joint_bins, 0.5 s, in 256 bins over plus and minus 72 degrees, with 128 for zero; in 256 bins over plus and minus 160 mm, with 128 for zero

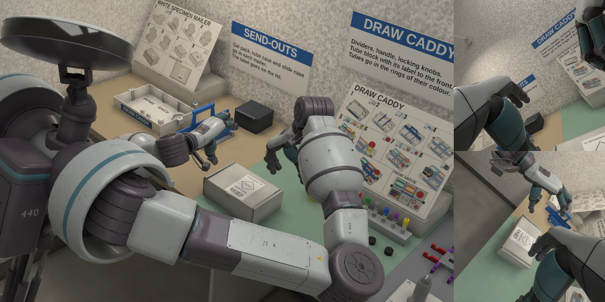R joints 85 50 -52 112 84 -85 -36, 656 -185 1072, 18 -23 -96, 7 97 -22, 92, tips 21 2 153, 30 114 154, 6 114 154. L joints 53 29 -53 135 -29 -94 60, 646 69 1052, 66 13 -74, -73 -14 -67, 107, tips 21 6 153, 30 -122 155, 6 -121 155. Torso joints 487. Base. Camera -387 -864 1963, 62 55 -56, 70 -72 7

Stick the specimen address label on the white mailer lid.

128 128 128 128 128 128 128 197 128 128 128 128 128 128 128 128 128 133 129 133 128 135 127 125 238 128 128 128 128 128 128 128 128 128 128 128 128 128
